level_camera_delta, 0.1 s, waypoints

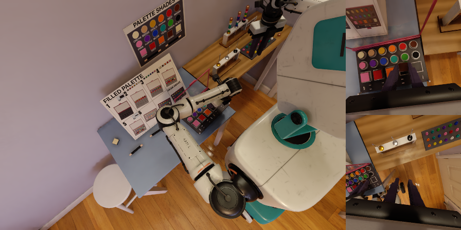R 325 625 609, 0 100 0, 97 0 23, 30. L 118 815 443, -21 95 23, 76 0 65, 31. Base. Camera 857, -12 90 43, 99 13 0

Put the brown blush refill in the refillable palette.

R499501499501500500500 L503495497483496484494 B500499500
